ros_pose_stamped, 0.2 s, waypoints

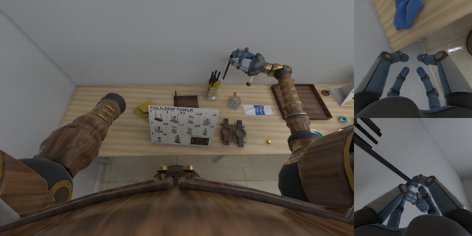R 771 -347 385, 42 91 0, 0 0 100, 0, tips 0 34 119, 11 -1 179, 0 35 179, -16 0 182. L 205 611 213, 37 31 -87, 33 -93 -19, 38, tips 0 29 179, 29 0 179, 0 -29 179, -29 0 179. Base. Camera 99 -3 952, 45 -1 -89, -2 -100 0
right_pose: {position: {x: 0.7708, y: -0.3468, z: 0.3849}, orientation: {x: 0.149, y: 0.691, z: 0.691, w: 0.151}}
right_gripper: {position: 0.0000}
right_thumb: {thumb_x: 0.0000, thumb_y: 0.0342, thumb_z: 0.1193}
right_index: {index_x: 0.0107, index_y: -0.0008, index_z: 0.1790}
right_middle: {middle_x: 0.0004, middle_y: 0.0345, middle_z: 0.1791}
right_ring: {ring_x: -0.0164, ring_y: 0.0001, ring_z: 0.1822}
left_pose: {position: {x: 0.2052, y: 0.6110, z: 0.2128}, orientation: {x: -0.958, y: -0.141, z: -0.213, w: 0.132}}
left_gripper: {position: 0.0379}
left_thumb: {thumb_x: 0.0000, thumb_y: 0.0289, thumb_z: 0.1790}
left_index: {index_x: 0.0289, index_y: 0.0000, index_z: 0.1788}
left_middle: {middle_x: -0.0001, middle_y: -0.0286, middle_z: 0.1788}
left_ring: {ring_x: -0.0288, ring_y: 0.0000, ring_z: 0.1788}
base: {forward: 0.0000, left: 0.0000, turn_left: 0.000}

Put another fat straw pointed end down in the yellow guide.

right_pose: {position: {x: 0.7656, y: -0.3307, z: 0.3758}, orientation: {x: 0.154, y: 0.685, z: 0.697, w: 0.146}}
right_thumb: {thumb_x: 0.0000, thumb_y: 0.0341, thumb_z: 0.1194}
right_index: {index_x: 0.0035, index_y: -0.0007, index_z: 0.1751}
right_middle: {middle_x: 0.0003, middle_y: 0.0345, middle_z: 0.1790}
right_ring: {ring_x: -0.0102, ring_y: 0.0000, ring_z: 0.1794}
left_pose: {position: {x: 0.2053, y: 0.6110, z: 0.2127}, orientation: {x: -0.958, y: -0.141, z: -0.213, w: 0.132}}
left_thumb: {thumb_x: 0.0000, thumb_y: 0.0286, thumb_z: 0.1793}
left_index: {index_x: 0.0288, index_y: 0.0000, index_z: 0.1792}
left_middle: {middle_x: -0.0001, middle_y: -0.0286, middle_z: 0.1792}
left_ring: {ring_x: -0.0287, ring_y: 0.0000, ring_z: 0.1793}
base: {forward: 0.0000, left: -0.0001, turn_left: 0.000}
